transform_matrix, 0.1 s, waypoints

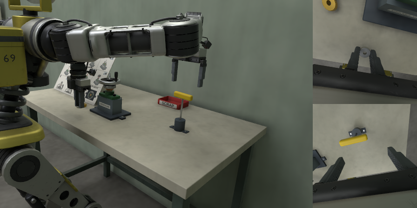R 435 -350 214, 0 0 -100, 1 -100 0, 104. L 243 70 52, 0 -1 -100, 0 -100 1, 24. Base. Camera -297 -838 388, 72 62 -30, 66 -74 6
right matrix: 1.000 0.005 -0.005 0.435 0.005 -1.000 -0.002 -0.350 -0.005 0.002 -1.000 0.214; gripper: 0.104
left matrix: 1.000 -0.001 0.002 0.243 0.000 -1.000 -0.009 0.070 0.002 0.009 -1.000 0.052; gripper: 0.024
base: 0.000 0.000 0.000

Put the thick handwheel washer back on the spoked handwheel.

right matrix: 1.000 0.005 -0.005 0.435 0.005 -1.000 -0.002 -0.349 -0.005 0.002 -1.000 0.214
left matrix: 1.000 -0.013 0.006 0.269 -0.013 -1.000 -0.001 0.057 0.006 0.001 -1.000 0.148; gripper: 0.000
